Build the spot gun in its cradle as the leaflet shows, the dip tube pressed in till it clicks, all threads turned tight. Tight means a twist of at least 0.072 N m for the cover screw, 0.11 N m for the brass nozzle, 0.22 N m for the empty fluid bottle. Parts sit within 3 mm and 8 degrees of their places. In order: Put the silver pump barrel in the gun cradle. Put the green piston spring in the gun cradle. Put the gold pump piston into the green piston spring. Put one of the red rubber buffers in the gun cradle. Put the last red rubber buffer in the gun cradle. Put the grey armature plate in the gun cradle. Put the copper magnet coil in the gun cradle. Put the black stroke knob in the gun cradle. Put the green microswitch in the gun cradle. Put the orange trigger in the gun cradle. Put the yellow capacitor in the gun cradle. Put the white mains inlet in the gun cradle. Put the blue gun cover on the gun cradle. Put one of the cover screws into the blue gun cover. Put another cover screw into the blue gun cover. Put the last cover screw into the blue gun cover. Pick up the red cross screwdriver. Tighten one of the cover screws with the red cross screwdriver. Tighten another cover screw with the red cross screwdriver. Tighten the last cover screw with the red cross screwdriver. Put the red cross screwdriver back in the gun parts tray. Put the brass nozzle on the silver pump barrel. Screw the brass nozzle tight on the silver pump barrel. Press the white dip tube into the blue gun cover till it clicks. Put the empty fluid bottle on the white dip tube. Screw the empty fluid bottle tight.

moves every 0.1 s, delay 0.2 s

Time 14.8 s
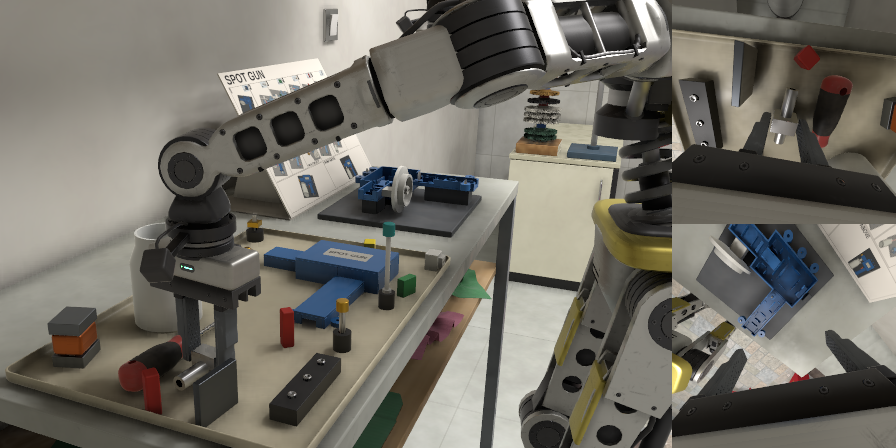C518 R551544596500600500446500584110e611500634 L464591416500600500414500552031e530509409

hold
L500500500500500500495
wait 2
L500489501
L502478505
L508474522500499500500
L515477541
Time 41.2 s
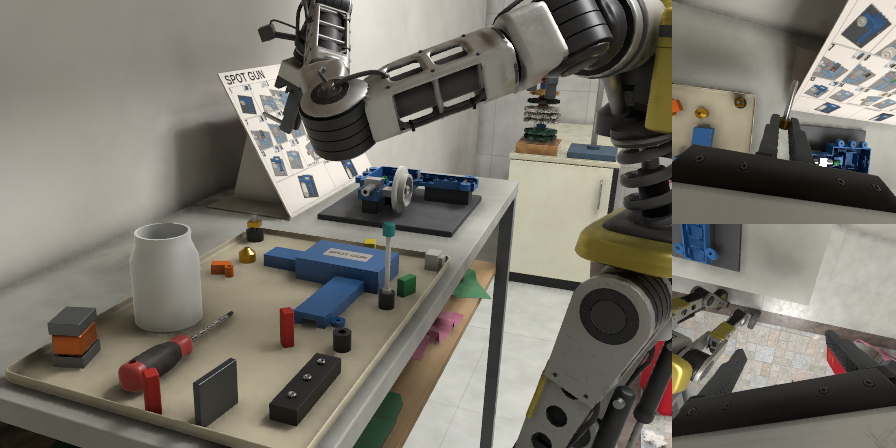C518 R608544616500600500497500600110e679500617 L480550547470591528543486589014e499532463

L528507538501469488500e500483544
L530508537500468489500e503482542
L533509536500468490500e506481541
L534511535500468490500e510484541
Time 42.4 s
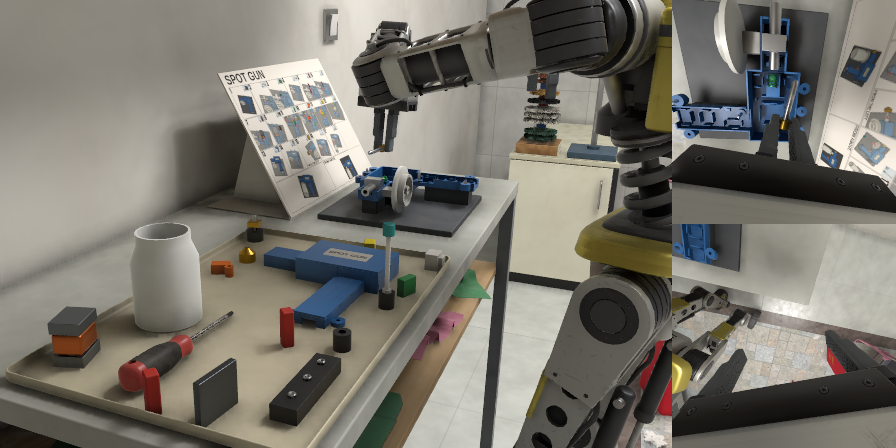C518 R608544616500600500497500600110e679500617 L525571591495600494414499551014e517525522

L503515502
L502509501500499500500
L501504500
L500501500
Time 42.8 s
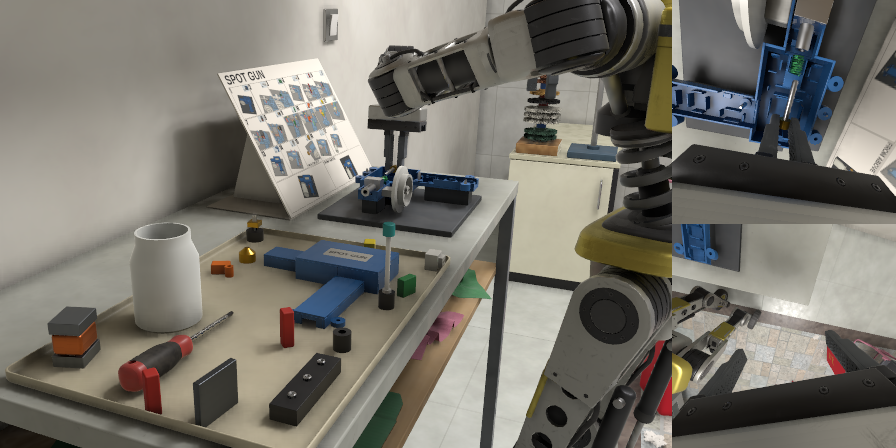C518 R608544615500600500497500600110e679500617 L530581593497600492409501541014e524529526

hold
L500500500
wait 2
L499501499500499500500
L498503498
L497502496
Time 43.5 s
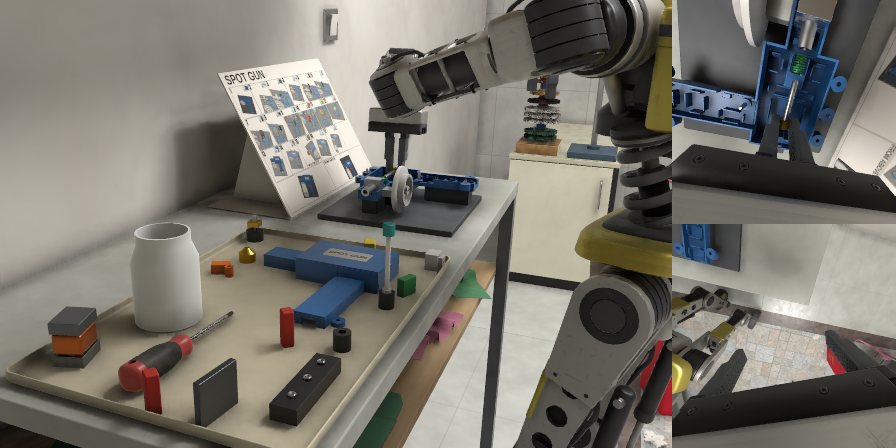C518 R608544615500600500497500600110e679500617 L530582593497600491409501540014e524530526

L497500493
L496500490
L496500488
L496500490500500500500
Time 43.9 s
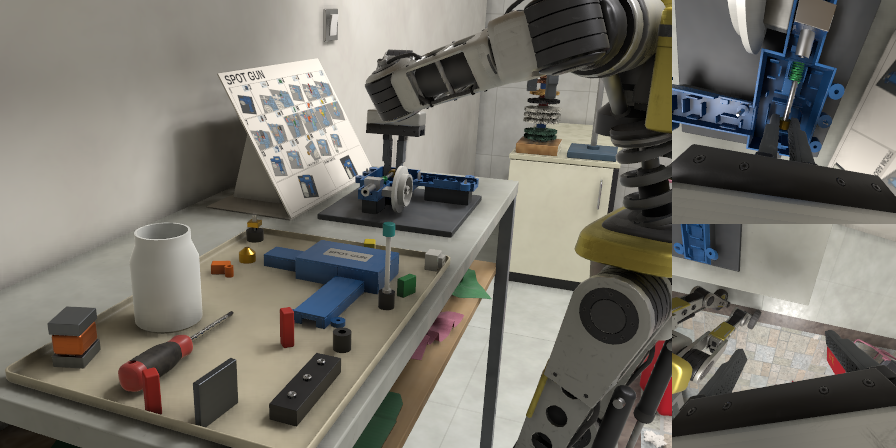C518 R608544616500600500497500600110e679500617 L529582591497600492408501540014e523531524

L496500492
L497500494
L498500495
L499500496
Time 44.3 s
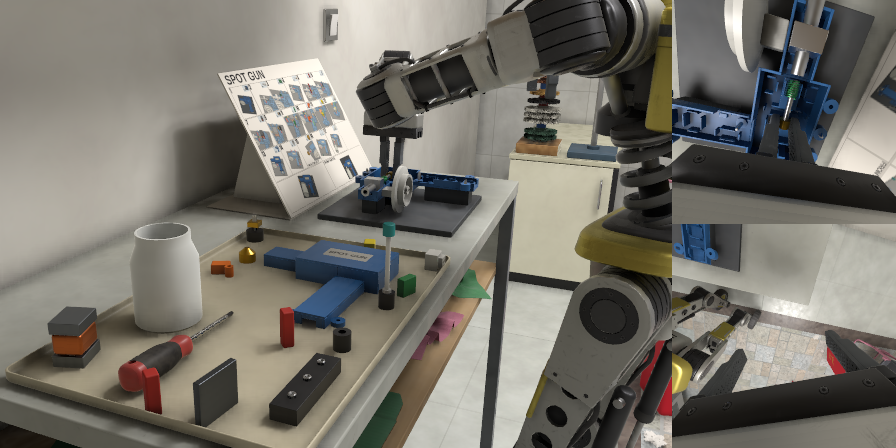C518 R608544616500600500497500600110e679500617 L527583587497600492408500540014e519533520

L498500495
L497500494
L497500493
L497500492
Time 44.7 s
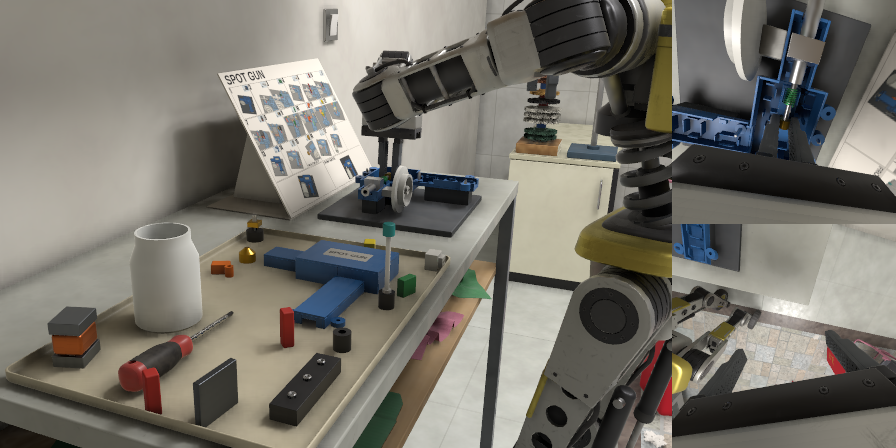C518 R608544616500600500497500600110e679500617 L526582584497600492408500540014e517533518

L496500490
L496501490
L498501495500500500510
L499501499500500500508
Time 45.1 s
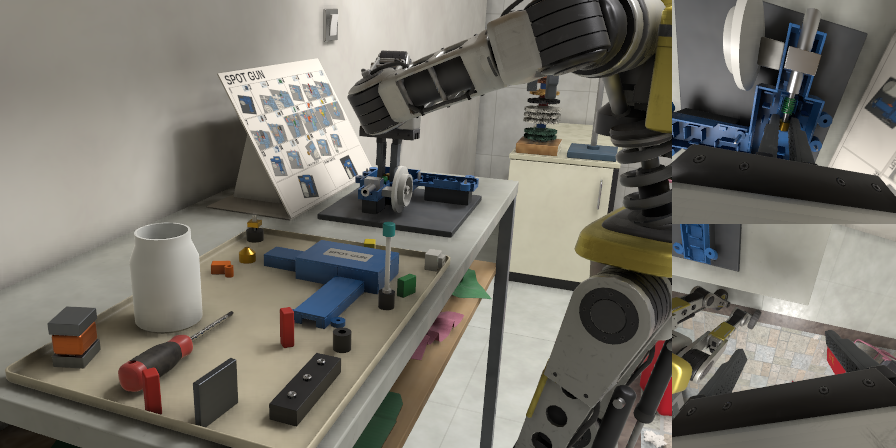C518 R608544615500600500497500600110e679500617 L525582582497600492408500540014e516534515

hold
hold
hold
hold
L500489500
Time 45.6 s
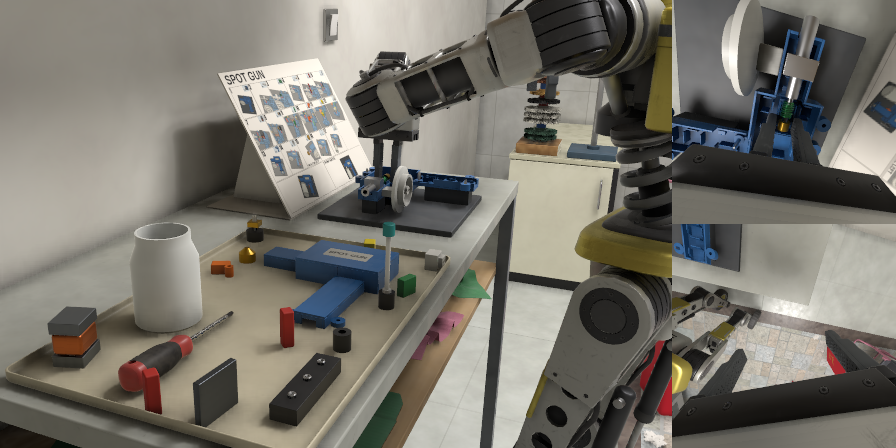C518 R608544615500600500497500600110e679500617 L524583581497600492408500540022e515535514

L500477500e495487502
L500471500
L500471499
L499478495500501500500
